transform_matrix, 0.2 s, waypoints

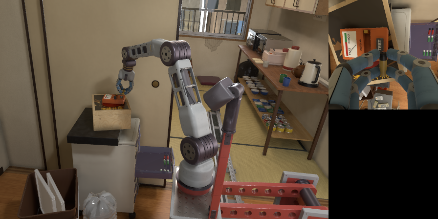R 760 -482 899, 19 -22 -96, -98 -11 -17, 9, tips 18 -12 146, 18 13 146, -18 12 146, -18 -13 146. Base. Camera 428 1014 1469, 5 -91 -41, -99 -8 7
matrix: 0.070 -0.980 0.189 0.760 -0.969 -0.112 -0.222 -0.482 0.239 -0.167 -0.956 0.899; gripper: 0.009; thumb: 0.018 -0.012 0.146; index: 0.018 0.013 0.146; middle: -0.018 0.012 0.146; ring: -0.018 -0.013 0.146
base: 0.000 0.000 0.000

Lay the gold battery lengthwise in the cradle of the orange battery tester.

matrix: 0.063 -0.978 0.198 0.782 -0.971 -0.106 -0.215 -0.481 0.231 -0.178 -0.956 0.907; gripper: 0.000; thumb: 0.018 -0.005 0.143; index: 0.018 0.003 0.142; middle: -0.018 0.001 0.142; ring: -0.018 -0.003 0.142
